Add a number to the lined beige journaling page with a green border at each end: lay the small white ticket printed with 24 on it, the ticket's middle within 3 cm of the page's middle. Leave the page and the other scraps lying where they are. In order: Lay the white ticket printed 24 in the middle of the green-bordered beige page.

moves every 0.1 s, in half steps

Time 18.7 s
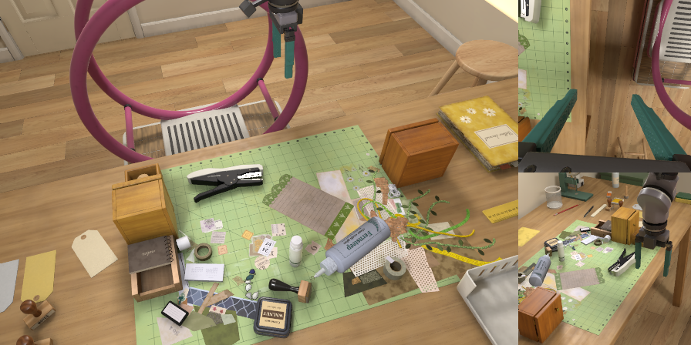C550 R511632450500600500474500596080e502478485

R498498501
R496496486500502500500
R496492464499508498494
R492490434499514498500
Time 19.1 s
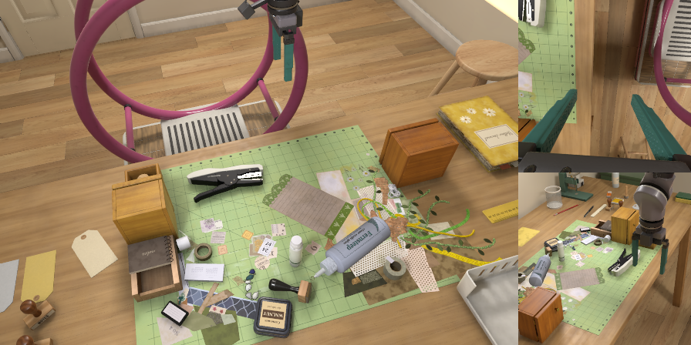C550 R511632447500600500476500597080e501479484

R490490409499518498484
R490492395499520498500
R489496391499522498474
R489500391499522498500
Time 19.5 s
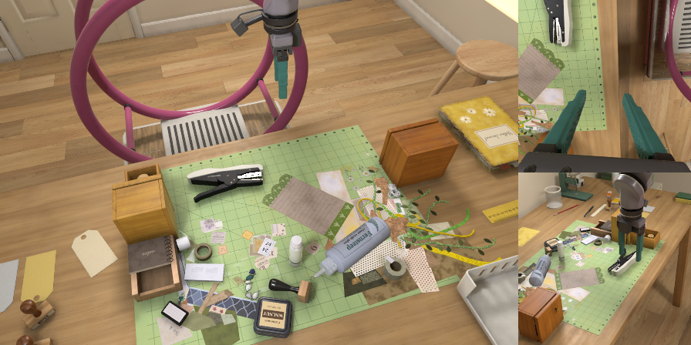C550 R509631427501600500489500599054e499484477

R489502391498522499490
R489506391498520499500
R491510392497520497490
R489516393499522496500
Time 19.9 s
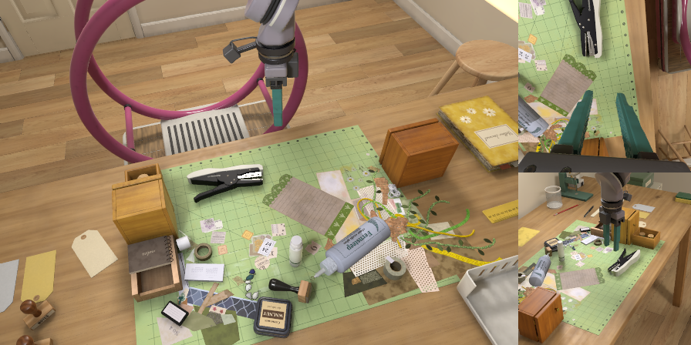C550 R507632404503600499504501600034e498495468

R490520395499522498490
R490526395498522499500
R490528397498520499500
R488534397497520497500
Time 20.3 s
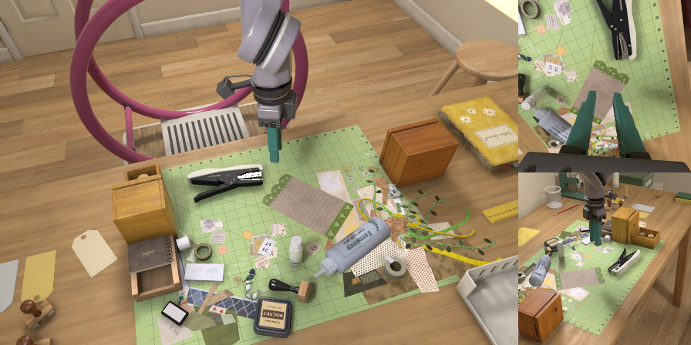C550 R505638380504600499521500598024e498510457

R489540399497522497500
R490548403498522499500
R491554407498522499497
R492560419498520499497
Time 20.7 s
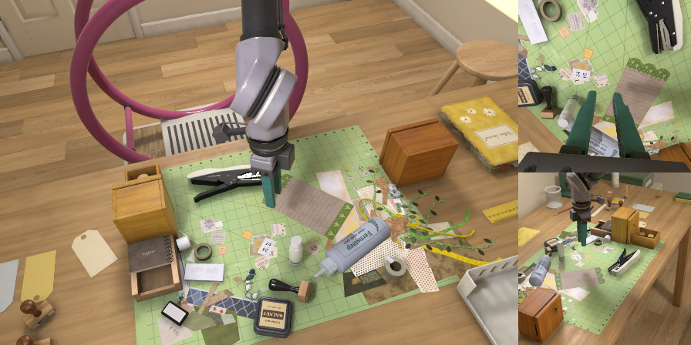C550 R503649360505600497536501593024e498534448

R492560432497518497500
R495554452498512499497
R493544467498508499497
R499526482
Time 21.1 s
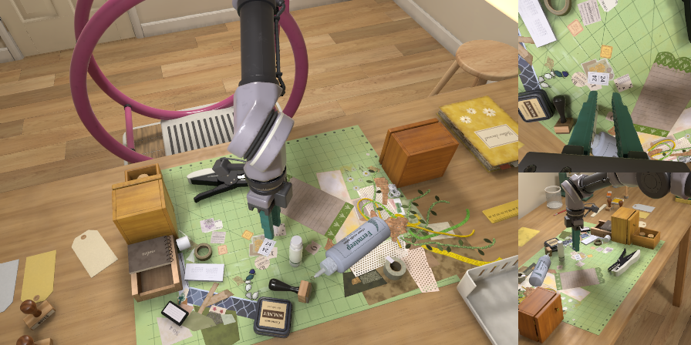C550 R502660351506600496543501590021e497559444

R498510492
hold
hold
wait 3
R499498502
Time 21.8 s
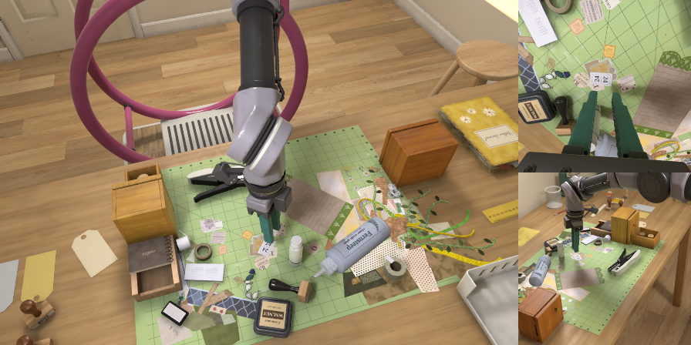C550 R502661350506600496543501590021e497562444

R497496505
R497494505
hold
hold
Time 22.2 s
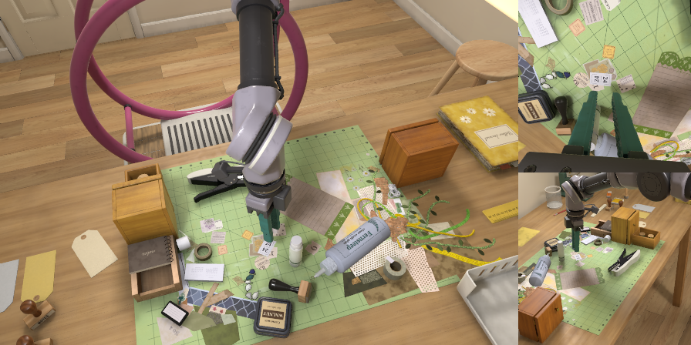C550 R502660350506600496543501590021e496561444

R499500502
R499510498499500498500
R501524496498498494500
R501536496496498493500
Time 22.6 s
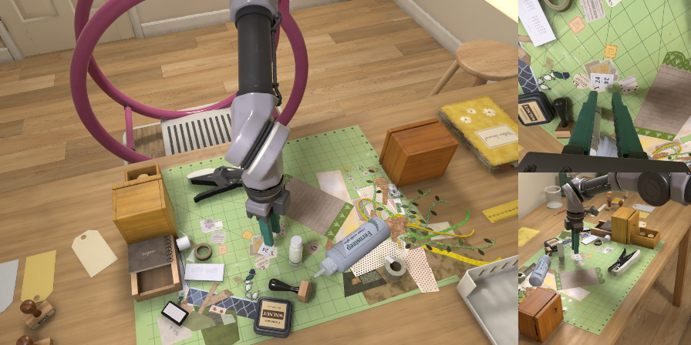C550 R502664349508600495543501590021e496565444

R499538498495498491500
R499532498
R498530501499500496500
R501522502
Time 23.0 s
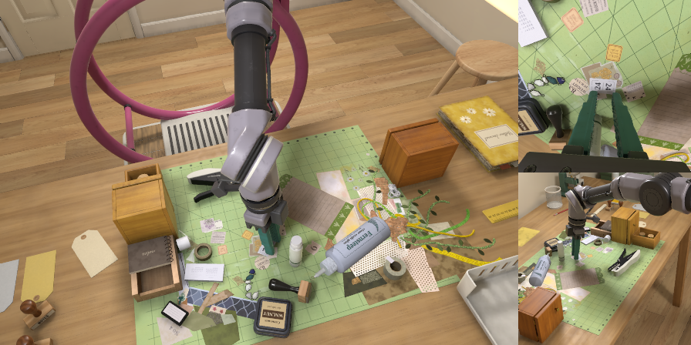C550 R503670349512599494542501591021e494574444

R499518502
R499516502
R499520504
R499522504500498500493
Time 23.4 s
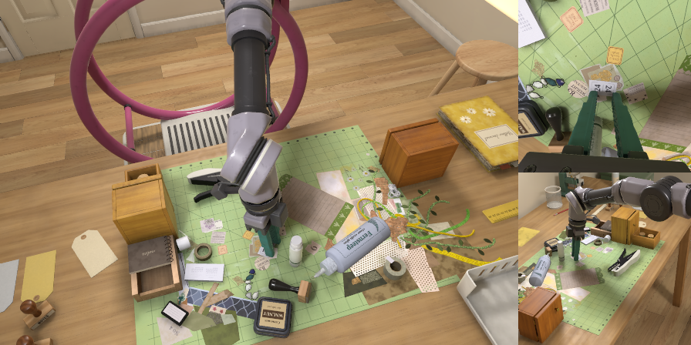C550 R503672348512599494543501591021e493578445

hold
hold
R499522504498500501504
hold
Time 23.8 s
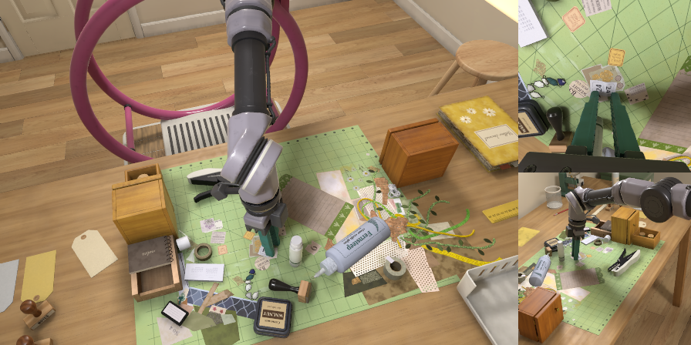C550 R502672348512599493542501591017e494579445

R500522508499500498506
R500516508501500498504
R500508508
R500502508
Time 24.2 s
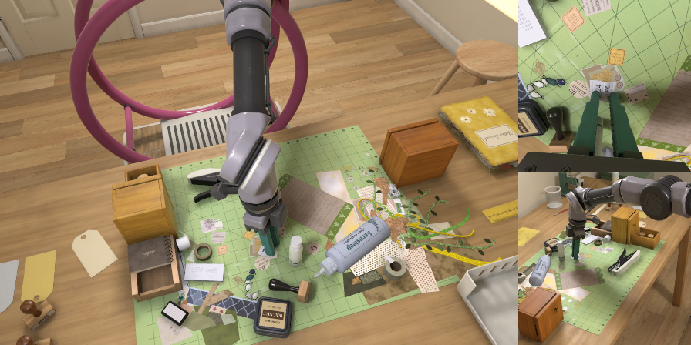C550 R503672348513599493542501591012e493578445

R500502506500500500504
R499498504500500500504
R499490504500500500504
R500480506500500500504
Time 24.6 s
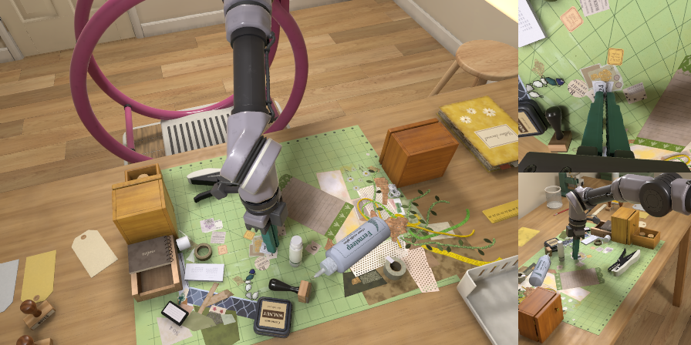C550 R503671348513599493542501591002e493575444

R502466508500500500504
R505462509500500500504
R508466512
R506476513
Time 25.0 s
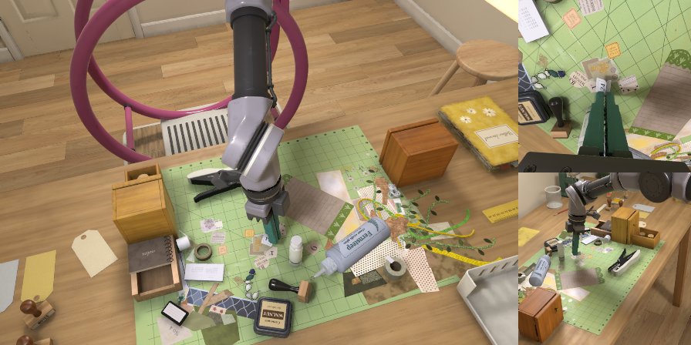C550 R504665350512599493542501591002e494563444

hold
hold
hold
hold
R513494517
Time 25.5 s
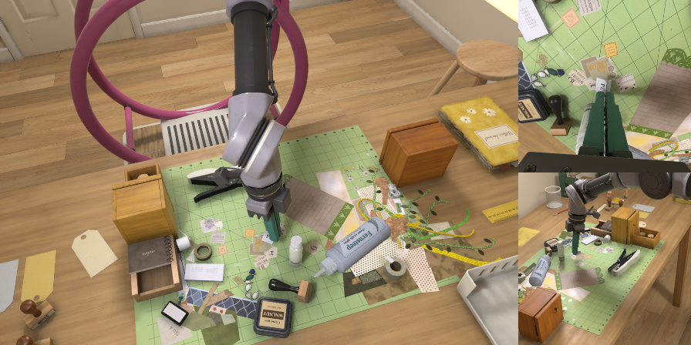C550 R504664350512599493542501591002e494561444

R528490536
R546486554
R553490566
R559494573
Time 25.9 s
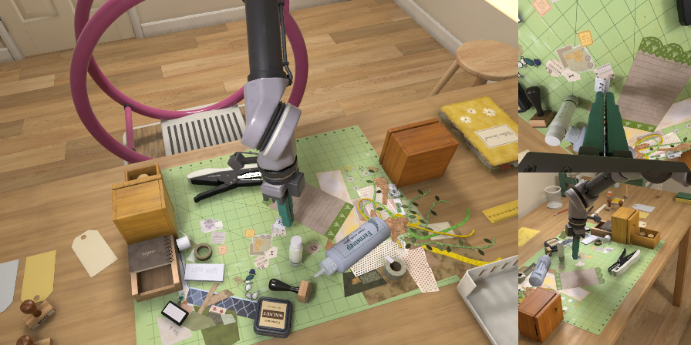C550 R511663358513599493542501591002e499545445

R557500573
R550508563502500499500
R541514551
R528518534
